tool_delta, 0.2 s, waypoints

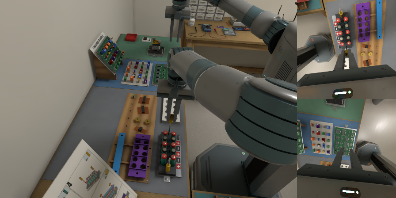R 159 434 1000, -1 100 -1, 99 1 -11, 28. L 106 535 492, 0 100 -1, -99 0 11, 14. Base. Camera 669, 2 67 75, 100 -3 0

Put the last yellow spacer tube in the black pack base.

R500500500 L500500505500500500486 B500500500
